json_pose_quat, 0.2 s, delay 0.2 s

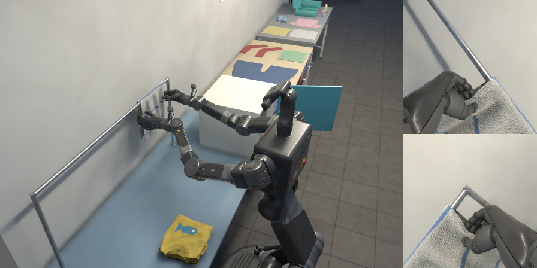R 809 -191 434, 72 69 0, 69 -72 -1, 18, tips 15 30 125, 21 64 125, 4 63 125, -12 64 121, -27 66 109. L 777 29 437, 90 -45 0, -45 -90 0, 18, tips 15 -30 125, 21 -63 125, 4 -63 125, -13 -64 121, -28 -66 109. Base. Camera -377 1207 1439, 45 -68 -58, -84 -54 -2
{"right": {"position": [0.809, -0.191, 0.434], "rotation": [0.264, -0.658, -0.262, -0.655], "gripper": 0.018, "thumb": [0.015, 0.030, 0.125], "index": [0.021, 0.064, 0.125], "middle": [0.004, 0.063, 0.125], "ring": [-0.012, 0.064, 0.121], "little": [-0.027, 0.066, 0.109]}, "left": {"position": [0.777, 0.029, 0.437], "rotation": [0.161, 0.689, -0.163, 0.688], "gripper": 0.018, "thumb": [0.015, -0.030, 0.125], "index": [0.021, -0.063, 0.125], "middle": [0.004, -0.063, 0.125], "ring": [-0.013, -0.064, 0.121], "little": [-0.028, -0.066, 0.109]}, "base": [0.000, 0.000, 0.000]}

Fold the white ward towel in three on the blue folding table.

{"right": {"thumb": [0.015, 0.030, 0.124], "index": [0.021, 0.063, 0.124], "middle": [0.004, 0.064, 0.125], "little": [-0.028, 0.066, 0.109]}, "left": {"position": [0.775, 0.028, 0.438], "gripper": 0.017, "index": [0.021, -0.063, 0.126], "little": [-0.028, -0.067, 0.109]}}
